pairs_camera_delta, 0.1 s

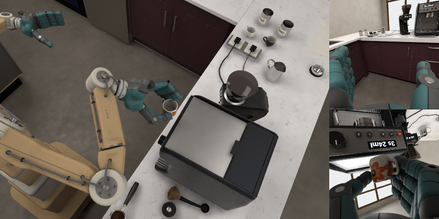R 14 -16 948, 84 28 46, 19 -95 24, 46, tips 0 -40 180, 43 32 183, 14 32 183, -14 32 183, -43 32 183. L -633 -452 1471, 98 19 6, -15 91 -39, 156, tips 0 97 180, 43 -93 183, 14 -93 183, -14 -93 183, -43 -93 183. Camera 1273, 7 -45 -89

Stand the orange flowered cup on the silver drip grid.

R: position x=-22 y=+3 z=+45 rotation rx=+0.8 ry=-2.1 rz=-3.9 grip=-15 thumb thumb_x=+0 thumb_y=+12 thumb_z=-3 index index_x=+0 index_y=-7 index_z=-2 middle middle_x=+0 middle_y=-7 middle_z=-2 ring ring_x=+0 ring_y=-7 ring_z=-2 little little_x=+0 little_y=-7 little_z=-2 | L: position x=+0 y=+0 z=+0 rotation rx=+0.0 ry=+0.0 rz=-0.1
